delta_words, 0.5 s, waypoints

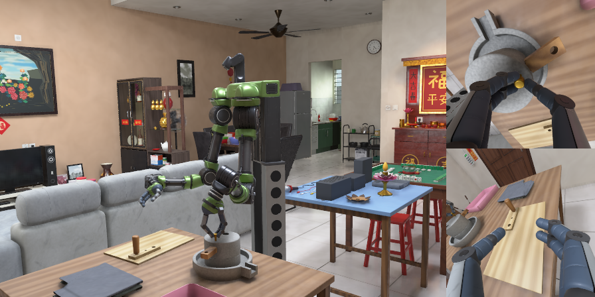R -411 515 2059, -18 37 -91, -88 36 32, 50, tips 0 -34 146, 12 33 147, -12 33 147. L -49 528 1554, 4 100 3, -93 5 -36, 6, tips 0 13 144, 12 -10 146, -12 -11 146. Base. Camera 1502, 0 12 99, 100 3 0

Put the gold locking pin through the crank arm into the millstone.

R right 0 tipaway 0 open 1t500500500i500500500m500500500 L down 13 close 6t500490496i500509496m500511495 B500501500
